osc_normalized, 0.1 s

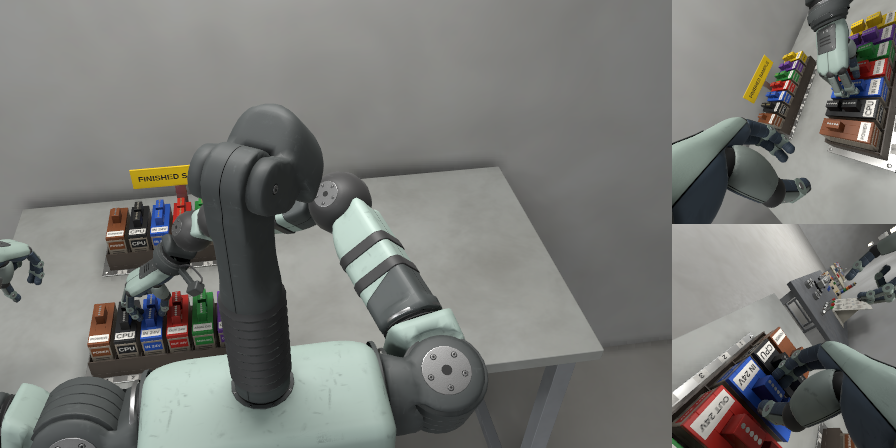R 470 199 962, 3 3 -100, 0 100 3, 25, tips 13 20 104, 20 58 105, 5 58 105, -9 35 49. L 453 382 1073, 0 0 -100, -86 50 0, 30, tips 13 -18 105, 20 -60 105, 6 -60 105, -9 -34 56. Base. Camera -411 -7 1873, 76 -12 -64, -16 -99 0

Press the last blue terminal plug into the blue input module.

[-0.003, -0.128, 0.054, 0.000, 0.002, -0.056, -0.10, 0.005, -0.018, 0.000, 0.000, 0.025, 0.000, 0.000, 0.020, 0.002, 0.000, -0.001, 0.013, 0.000, 0.000, 0.000, 0.000, 0.000, 0.000, 0.27, 0.000, 0.000, 0.000, 0.000, 0.000, 0.000, 0.000, 0.000, 0.000, 0.000, 0.000, 0.000, 0.000, 0.000, 0.000]
